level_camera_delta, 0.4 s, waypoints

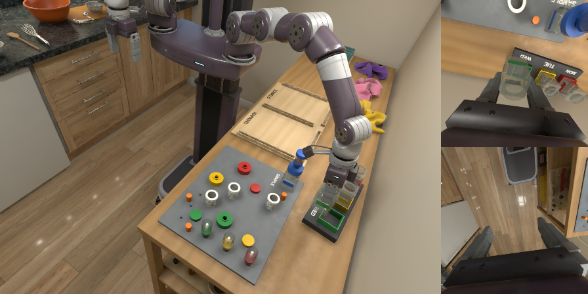R -292 444 898, 0 100 0, 85 0 -52, 94. L 385 598 462, 12 99 -8, 52 1 85, 54. Base. Camera 1641, 7 69 72, 99 -10 0

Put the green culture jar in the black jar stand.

R500500500500500500500 L558534499500514499494 B500500500
